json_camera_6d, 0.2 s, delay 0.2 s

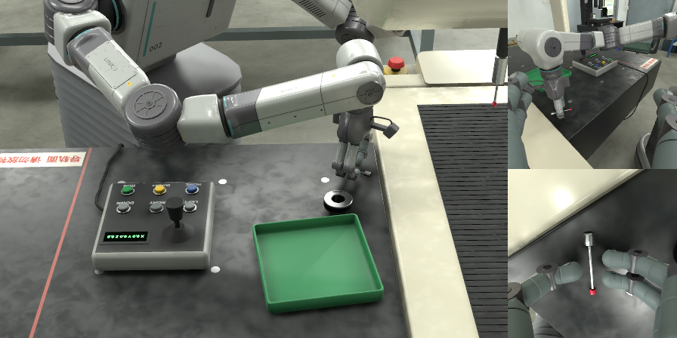R 197 2 1611, 3 80 59, -48 53 -70, 19, tips 0 -19 129, 12 17 130, -12 17 130. L 262 -327 1652, -72 54 -43, -67 -36 65, 126, tips 0 75 145, 12 -74 147, -12 -74 147. Camera 965, -4 -81 -59
{"right": {"position": [0.197, 0.002, 1.611], "rotation": [0.876, 0.263, -0.405, -0.481, 0.533, -0.696], "gripper": 0.019, "thumb": [0.000, -0.019, 0.129], "index": [0.012, 0.017, 0.130], "middle": [-0.012, 0.017, 0.130]}, "left": {"position": [0.262, -0.327, 1.652], "rotation": [-0.193, -0.758, -0.623, -0.667, -0.365, 0.650], "gripper": 0.126, "thumb": [0.000, 0.075, 0.145], "index": [0.012, -0.074, 0.147], "middle": [-0.012, -0.074, 0.147]}}

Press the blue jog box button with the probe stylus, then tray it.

{"right": {"position": [0.198, 0.010, 1.617], "rotation": [0.875, 0.262, -0.406, -0.482, 0.533, -0.696], "gripper": 0.019, "thumb": [0.000, -0.018, 0.129], "index": [0.012, 0.017, 0.130], "middle": [-0.012, 0.017, 0.130]}, "left": {"position": [0.262, -0.327, 1.652], "rotation": [-0.194, -0.757, -0.624, -0.667, -0.365, 0.650], "gripper": 0.126, "thumb": [0.000, 0.075, 0.145], "index": [0.012, -0.074, 0.147], "middle": [-0.012, -0.074, 0.147]}}
